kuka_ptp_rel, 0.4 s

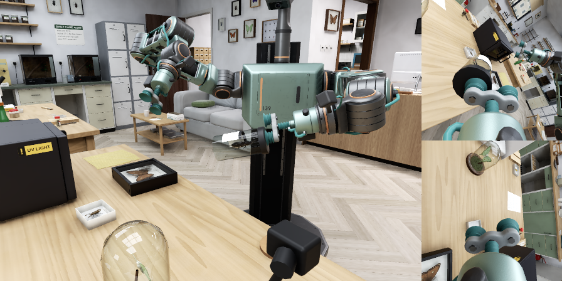R joints 134 55 64 108 70 20 71, 622 -390 285, 75 -20 -63, 56 -30 77, 40. L joints 94 -3 82 26 15 -70 119, 706 -109 245, -14 -96 -24, -77 -4 63, 0. Torso joints 541. Camera 1288 -159 384, -95 -11 -27, -12 99 -1

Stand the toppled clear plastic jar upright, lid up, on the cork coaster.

L: PTP_REL {A1 4.75, A2 -0.21, A3 -13.69, A4 -0.73, A5 -2.00, A6 -6.12, A7 -4.36}
